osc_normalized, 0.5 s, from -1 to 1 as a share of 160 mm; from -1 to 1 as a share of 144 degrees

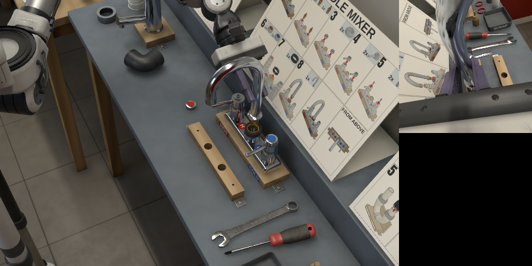R 715 -178 192, 1 -87 -50, -100 -1 -1, 22. Base. Camera 214 -896 1108, 29 57 -77, 90 -45 0

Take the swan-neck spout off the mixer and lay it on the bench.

[-0.147, 0.194, 0.204, 0.042, -0.154, -0.124, 0.98, 0.000, 0.000, 0.000]
